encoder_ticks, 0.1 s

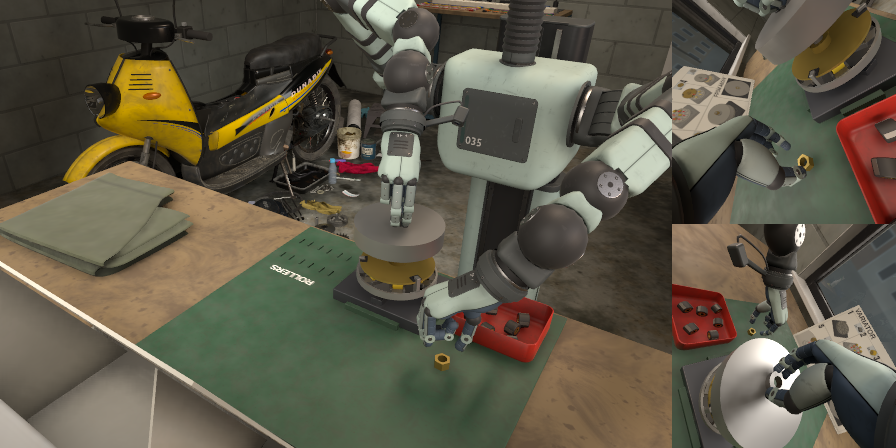R joints 139 14 63 102 50 -9 -22, 505 4 150, 1 -2 -100, 91 42 0, 20, tips 11 23 104, 19 55 105, 5 57 105, -8 36 46. L joints 123 23 33 75 7 -39 -74, 606 129 48, 0 0 -100, -43 91 0, 16, tips 13 -19 105, 13 -59 106, 6 -37 62, -9 -34 55. Torso joints 630. Base. Camera 1122 312 519, -72 -49 -49, -57 82 1
3625,2209,2764,3214,2618,1950,1797,20,11,23,104,19,55,105,5,57,105,-8,36,46,3442,2308,2424,2897,2123,1600,1207,16,13,-19,105,13,-59,106,6,-37,62,-9,-34,55,630,0,0,2048

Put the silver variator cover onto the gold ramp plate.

3625,2204,2763,3219,2619,1959,1802,5,15,51,92,17,41,100,4,43,99,-8,36,47,3442,2308,2424,2897,2123,1600,1207,16,13,-19,105,13,-59,106,6,-37,62,-9,-33,55,631,0,0,2048
